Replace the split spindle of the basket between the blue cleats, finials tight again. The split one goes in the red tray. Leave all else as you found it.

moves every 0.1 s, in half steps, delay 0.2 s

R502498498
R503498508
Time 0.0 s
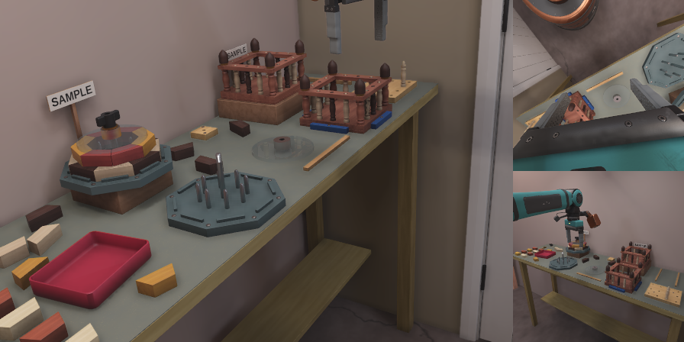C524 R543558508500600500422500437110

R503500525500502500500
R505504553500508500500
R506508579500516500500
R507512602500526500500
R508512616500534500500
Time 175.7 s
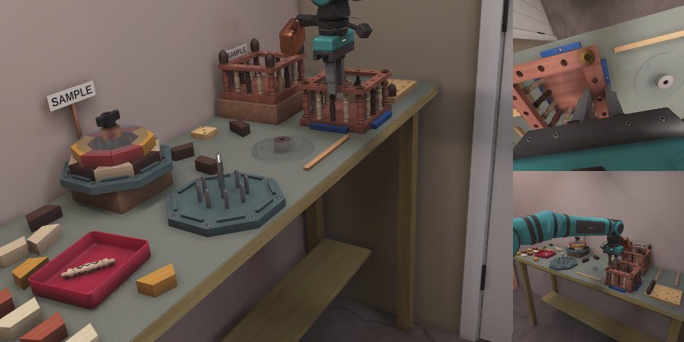C524 R538594562500600500443500418024

R502512498
R502510498
hold
R502502500
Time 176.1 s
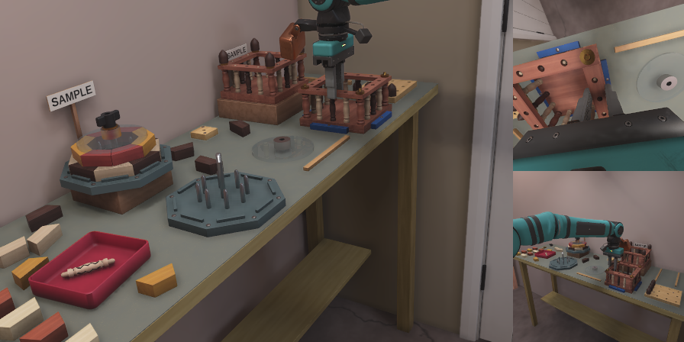C524 R537597562500600500443500418024

hold
hold
R502502500500500500514
hold
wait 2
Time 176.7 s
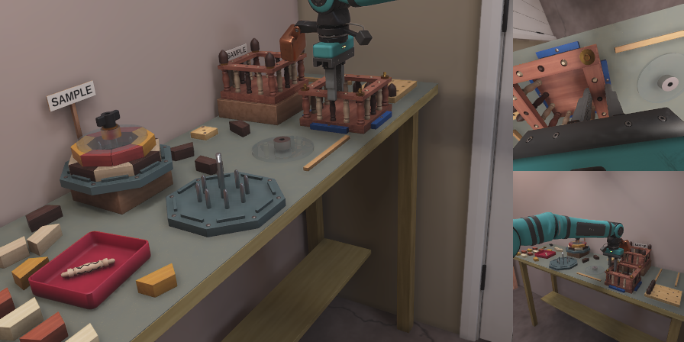C524 R537598562500600500443500418024

R500488498
R500476498
R500454498
R502430498
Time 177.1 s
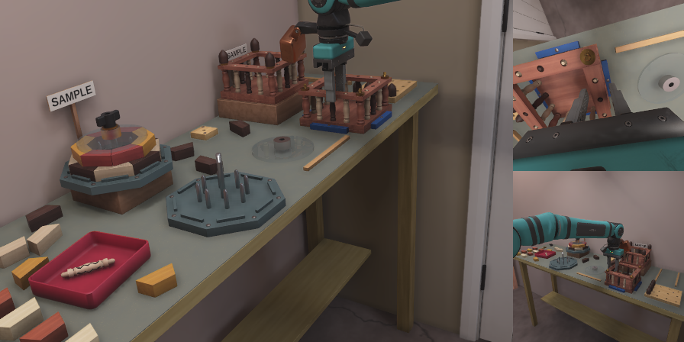C524 R538598562500600500443500418038

R509420505
R520426517
R538450535500502500500
R560474556500504500500
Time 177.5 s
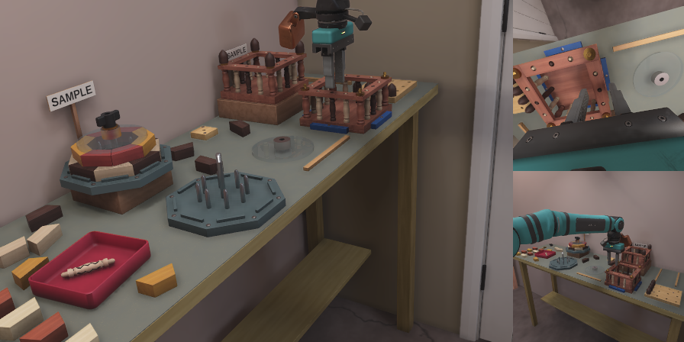C524 R538588562500600500443500418038

R576494572500506500500
R586500583500506500500
R590502588500506500500
R590502588500506500500
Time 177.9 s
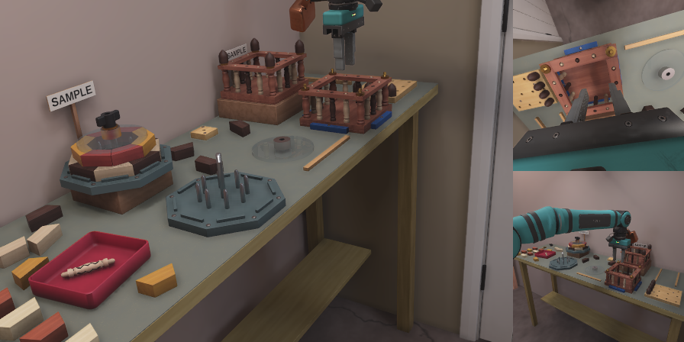C524 R546582570500600500442500419038

R590504588500506498500
R590504586500506498500
R588512584502506498500
R583524579502506500500
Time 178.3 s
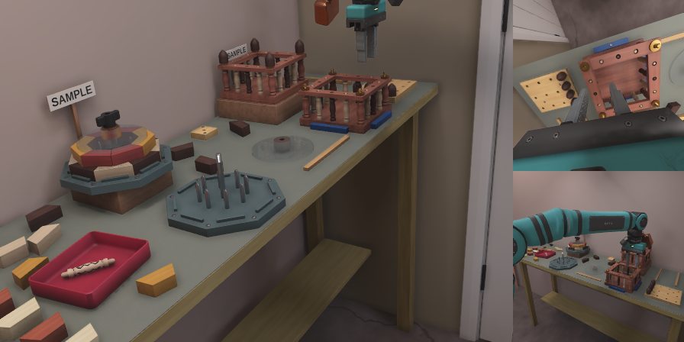C524 R561583586500600499439499421038

R566548565
R547572544500504500500
R525580523
R513570510
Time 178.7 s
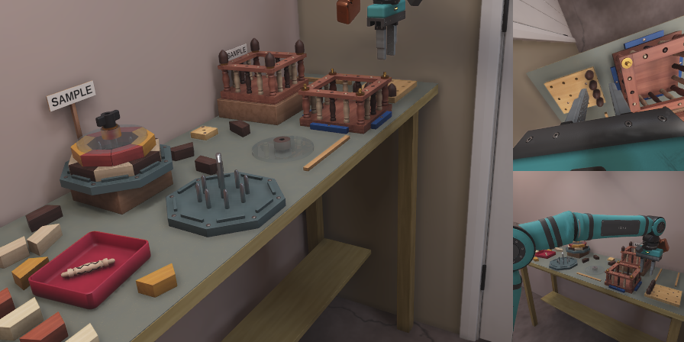C524 R576587600499600500436499423038

R504546500
R500522496
R499506496
hold
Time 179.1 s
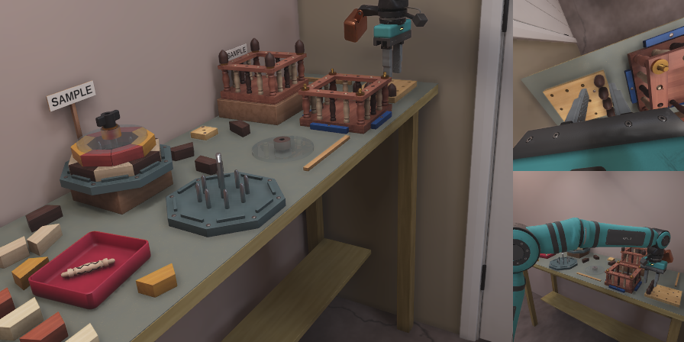C524 R579600604500600499435499424038

hold
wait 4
R499498496
hold
hold
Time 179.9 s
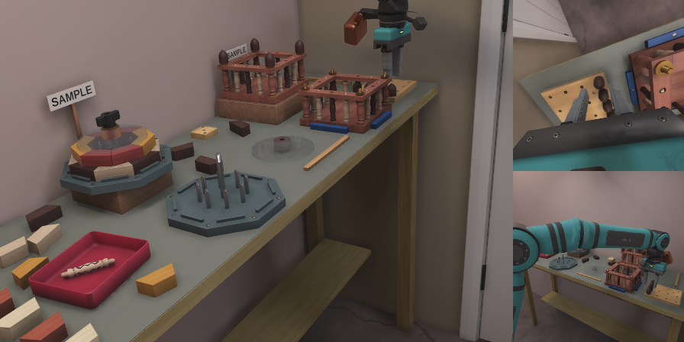C524 R579601604500600500435500424038

hold
R498506498
R498518498
R498534498
R500544498
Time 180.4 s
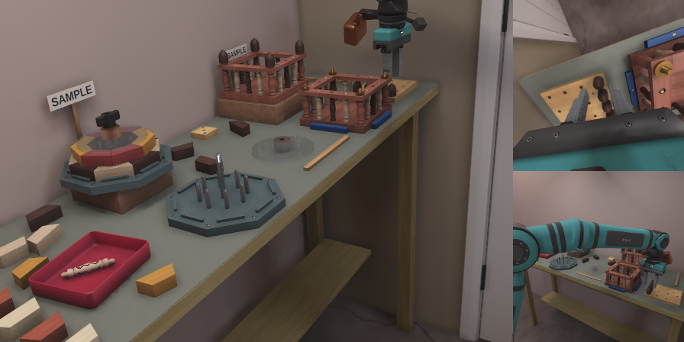C524 R579601604500600500435500424038

R500542496
R500532498
hold
R500506498
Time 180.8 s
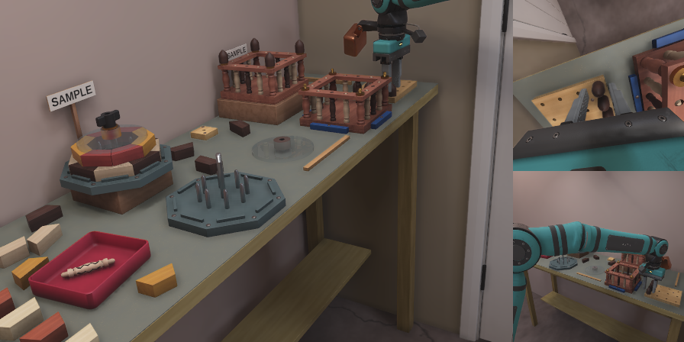C524 R579609604500600500435500424038

hold
hold
hold
R500496498502500498462
hold
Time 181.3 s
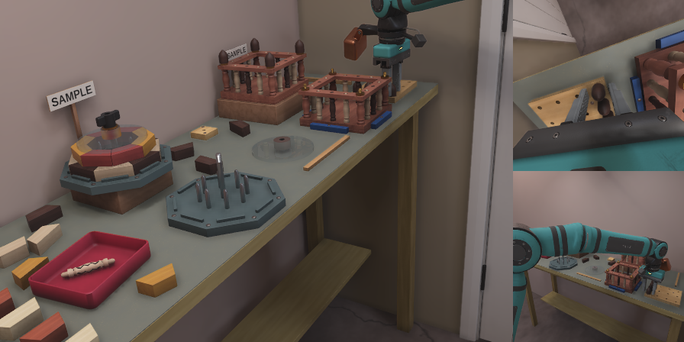C524 R579611604500600500435500424038

hold
hold
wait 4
R500480498
R498460498500498500500
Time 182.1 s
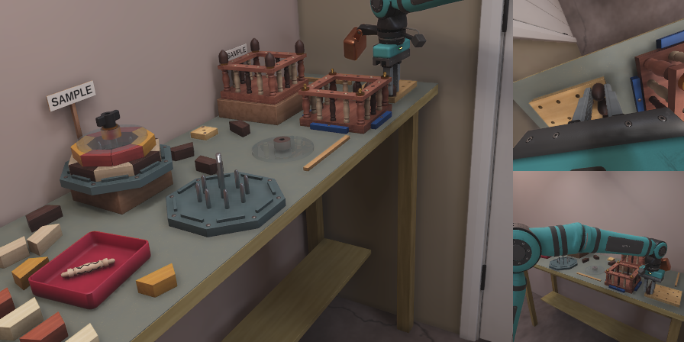C524 R579611604501600500435501424022

R498430498500486500500
R500414496500468500500
R500414498500432500500
R500424496500402500500
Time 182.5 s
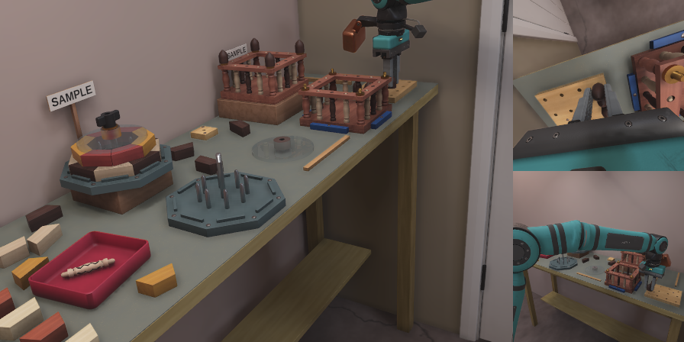C524 R578604604501600500439501421022

R499434496498380500500
R497438492498374500500
R494442485498372500500
R491446475500372500500
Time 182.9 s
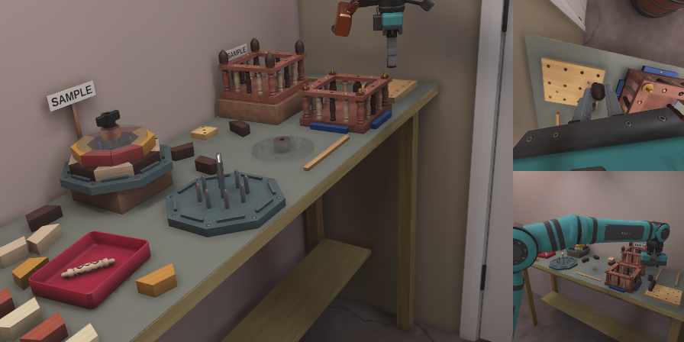C524 R578591603500600501493501400022

R486454464500372500500
R483464456500372500500
R480476449498372500500
R477486445498372498500
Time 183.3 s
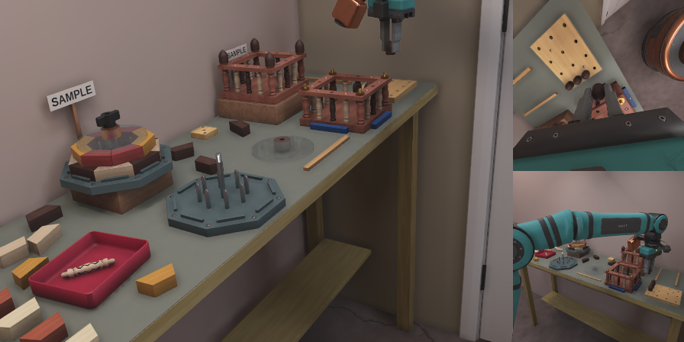C524 R577582599500600501565501424022

R477492443498372498500
R477494441500376500500
R479494445500400500500
R480494451500432500500
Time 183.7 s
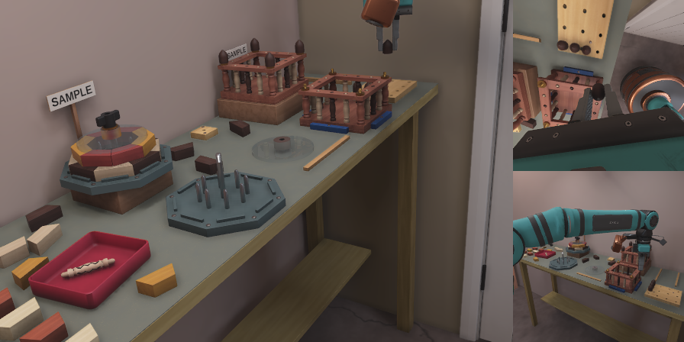C524 R573580590500600500600500491022

R486496466500464500500
hold
hold
hold
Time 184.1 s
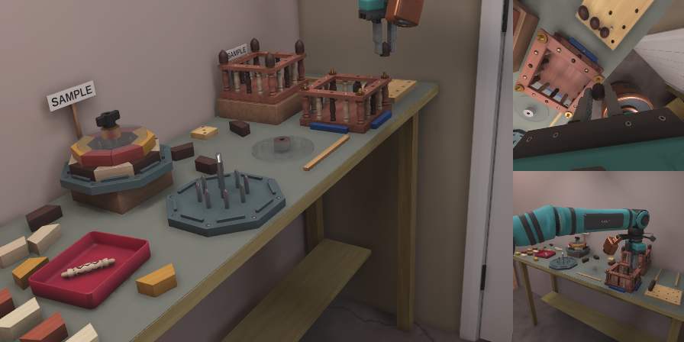C524 R570579582500600500595500531022

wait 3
R502498498
hold
hold
R502510498
R500524498
R500540498
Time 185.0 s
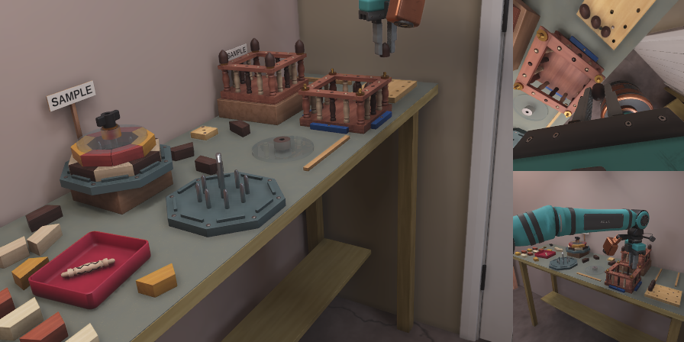C524 R570579582500600500595500532022

R500546498
R502540498
R502528498
R500518498
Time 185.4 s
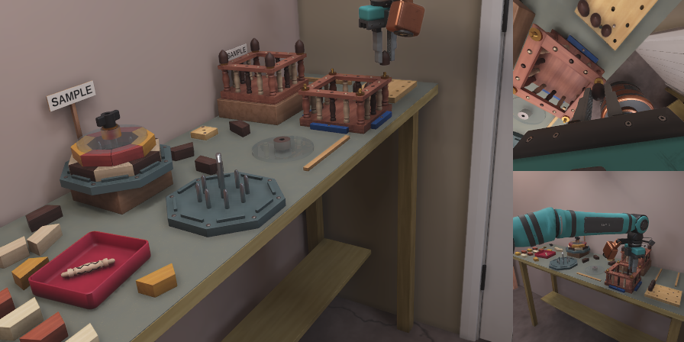C524 R570585582500600500595500532022

R500514498
R500510498
hold
hold
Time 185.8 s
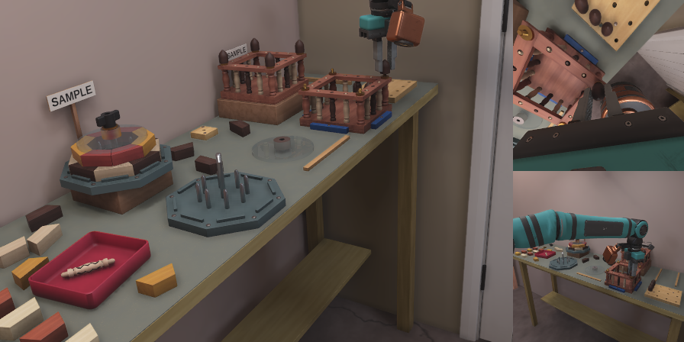C524 R570590582500600500595500532022

hold
R500498498500546500500
R500498496500594500500
R500498496500628500500
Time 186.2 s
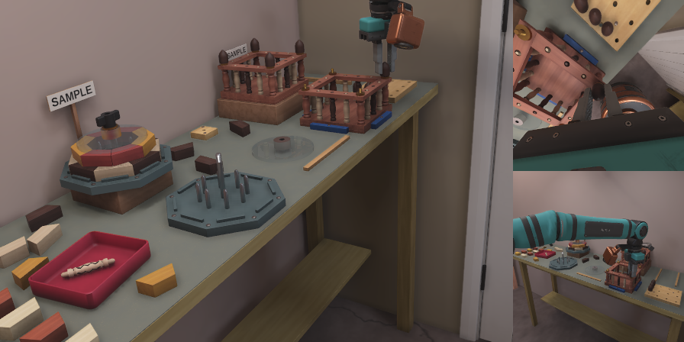C524 R570591582500600500595500531022

R500498496500636500500
R500498498500638500500
R500498498500638500500
R500498498500638500500
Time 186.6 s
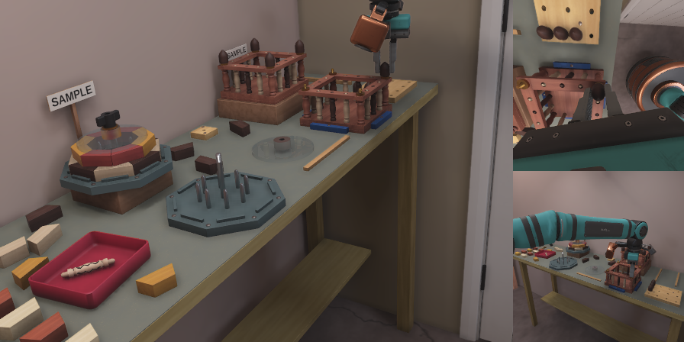C524 R570591582500600500591500459022

R500498498500638500500
R500498498500638500500
R500498498500638500500
R500498498502638500500
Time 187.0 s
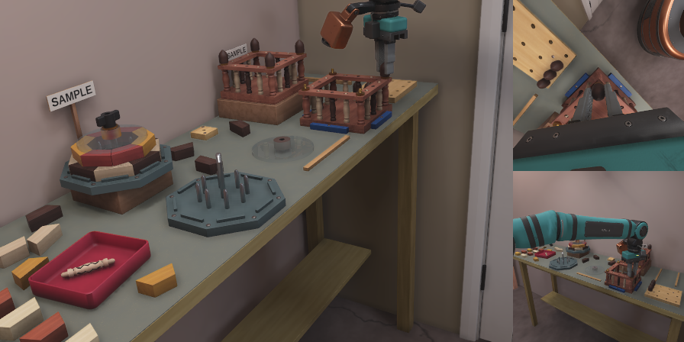C524 R570591582500600500530500405022

R500498498502638500500
R500498498502638500500
R500498498502638500500
R500498498502638500500
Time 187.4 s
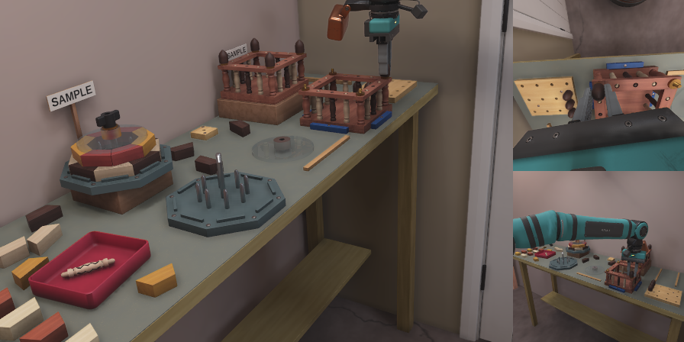C524 R570591582500600500449500414022

R500498498500638500500
R500498498500638500500
R500498498500638500500
R500498498500636498500
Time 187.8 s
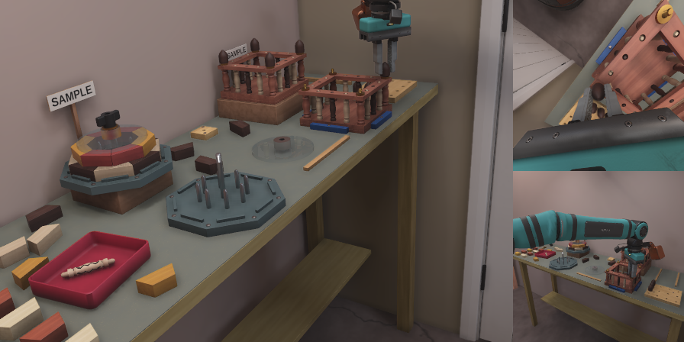C524 R570591582500600500402500480022

R500498498500636498500
R500498498500638500500
R500498498500638500500
R500498498500638500500
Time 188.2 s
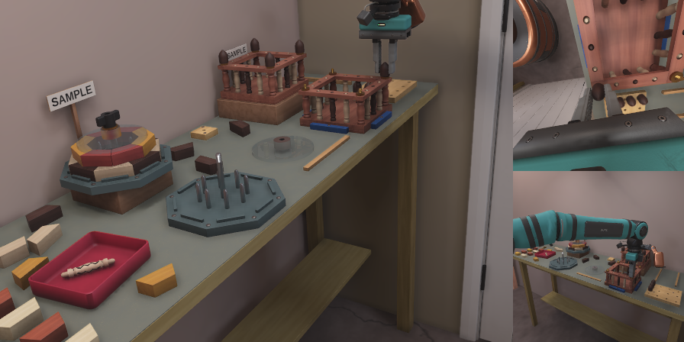C524 R570591582500600500419500559022

R500498498500638500500
R500498498500638500500
R500498498500638500500
R500498498500638500500
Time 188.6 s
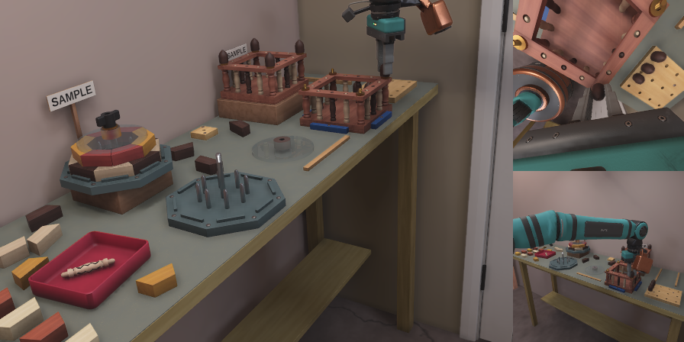C524 R570591582500600500490500599022

R500498498500630500500
R500498498500592500500
hold
hold
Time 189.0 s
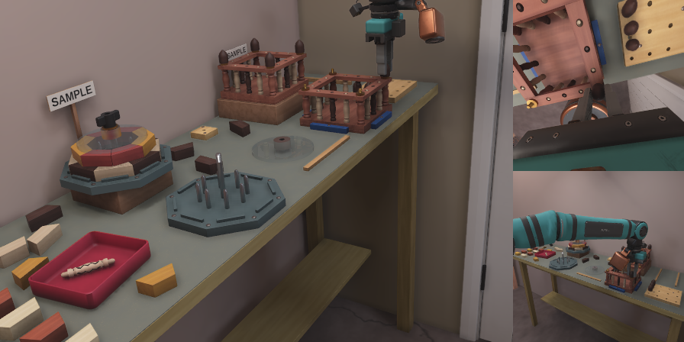C524 R570591582500600500565500576022

R500498498500502500500
hold
hold
R500498498500454500510
R500498498500406500508
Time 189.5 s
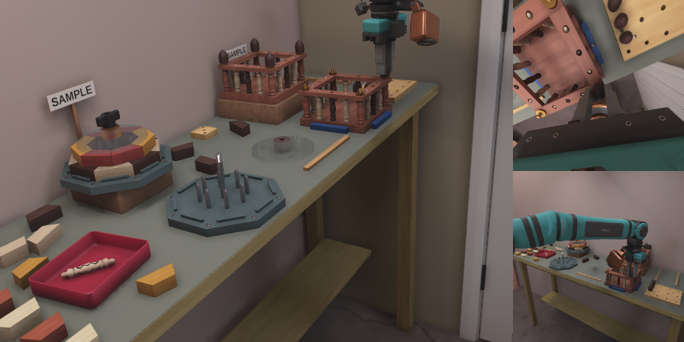C524 R570591582500600500574500568022

R500498498500370500500
R502496498500364500500
R502496498502362500500
R500496498502362500500
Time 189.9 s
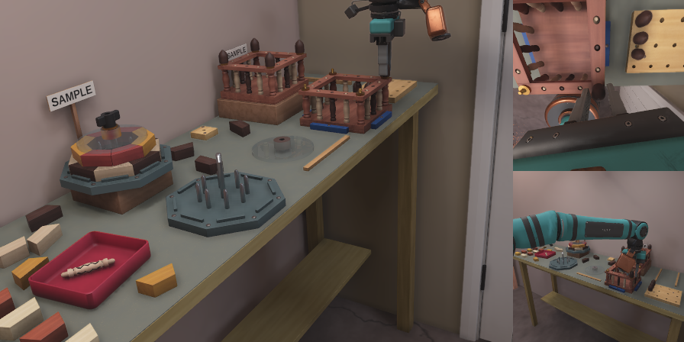C524 R570591582500600499529501596030

R500498498502362500500
R500498498500362500500
R500498498500362500500
R500498498500362500500
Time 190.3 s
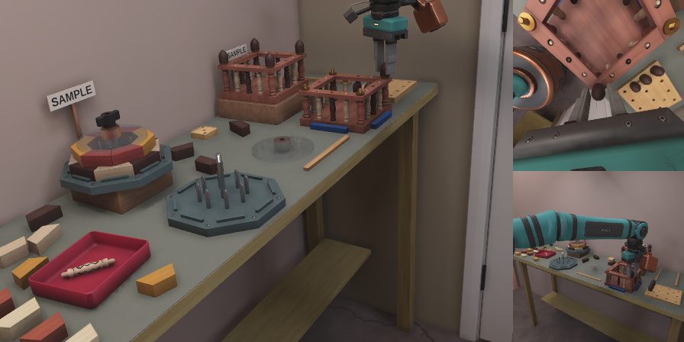C524 R570591582500600500448500585030

R500496498502362500500
R502496498502362500500
R502496498500362500500
R500498496500364500500
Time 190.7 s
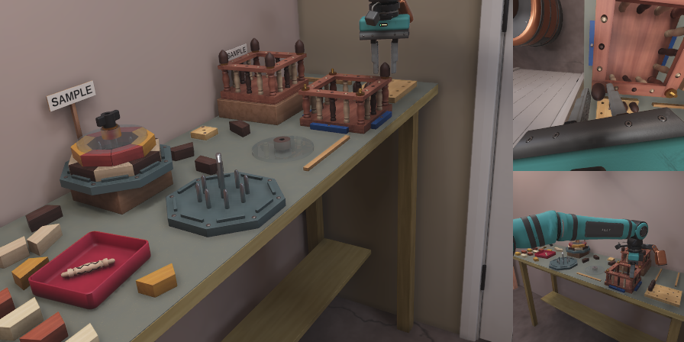C524 R570591582500600500402500518030

R500498498500364500500
R500498498500362502500
R502498498500362502500
R502498498500362500500
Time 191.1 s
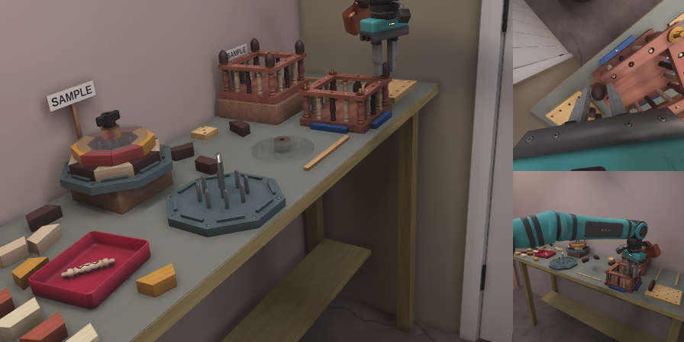C524 R570591582501600500420501440030

R500498498500362500500
R500496498500362500500
R500498498498362500500
R500498498498362500500
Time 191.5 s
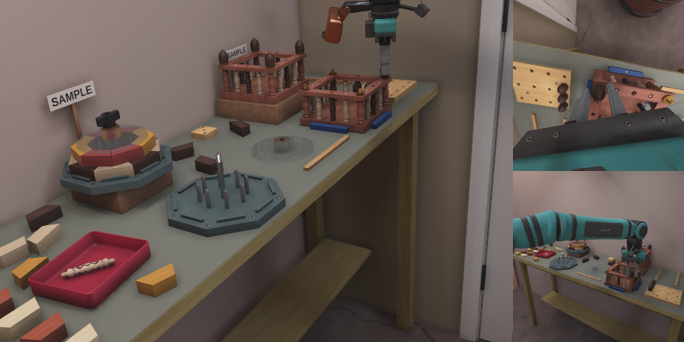C524 R570591582500600501492501400030

R500498498498362500500
R500496498500362500500
R502496498500364500500
R500496498500364500500
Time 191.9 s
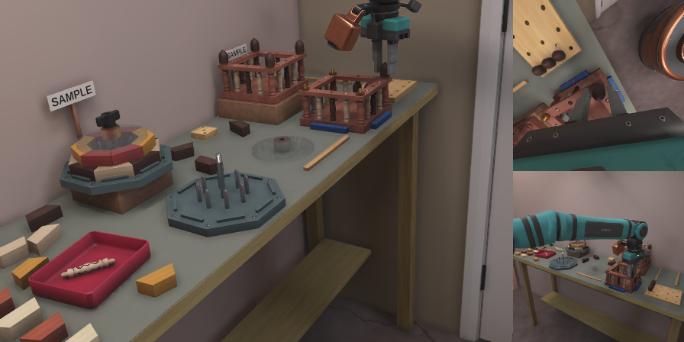C524 R570591582500600500569500427030

R500498498498362500500
R500498498500370500500
R500498498500408500500
hold
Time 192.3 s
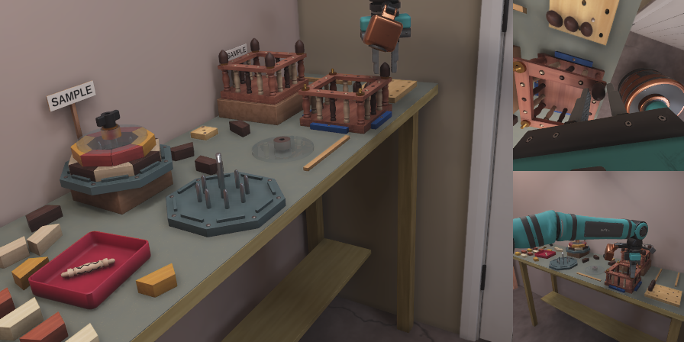C524 R570591582500600500600500502030

R500498498500486498500
hold
hold
R500498498500548500470
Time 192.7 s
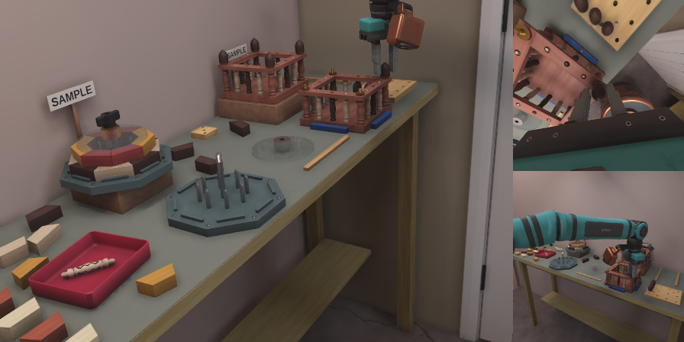C524 R570591582500600500595500532030

R500498498500594500500
R500498498500630500500
R500498498500636500500
R500498498500638500500
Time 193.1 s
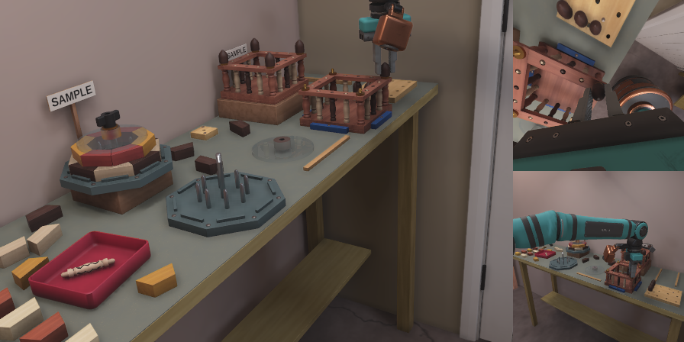C524 R570591582500600500600500499023

R500498498502638500500
R500498498502638500500
R500498498502638500500
R500498498502638500500
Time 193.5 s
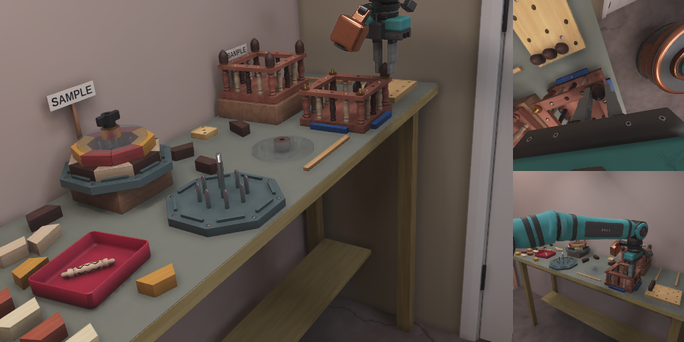C524 R570591582501600500567499425023

R500498498502638500500
R500498498502638500500
R500498498502638500500
R500498498502638500500
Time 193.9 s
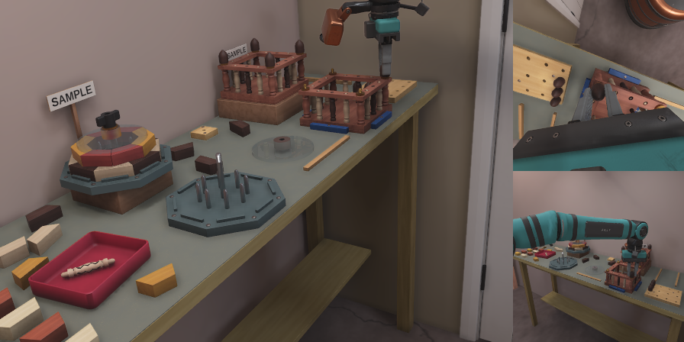C524 R570591582500600499489499401023

R500498498502638500500
R500498498502638500500
R500498498502638498500
R500498498500638498500
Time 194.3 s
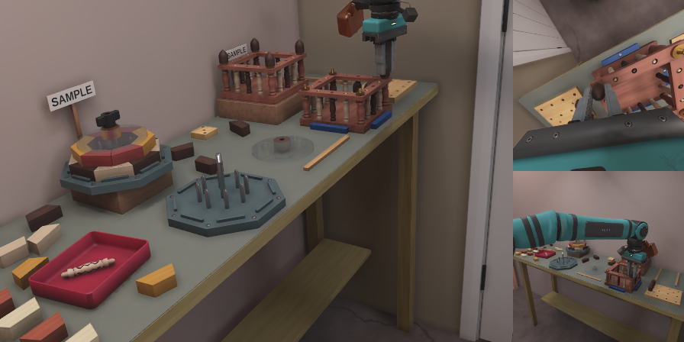C524 R570591582500600499419500442023

R500498498500638498500
R500498498500638498500
R500498498500638498500
R500498498500638498500
